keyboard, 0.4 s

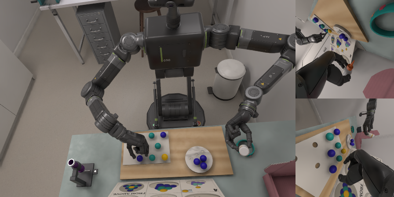R -143 856 283, 7 81 -58, 99 0 13, 24, tips 15 20 124, 15 74 126, 7 43 74, -10 40 66, -22 39 60. L 270 767 271, 1 -10 -99, 91 -42 5, 27, tips 15 -24 124, 23 -66 126, 7 -66 125, -10 -42 59, -21 -41 54. Base. Camera 930, -10 82 56, 99 13 0

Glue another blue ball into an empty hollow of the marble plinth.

R> a7 f7 L> x15
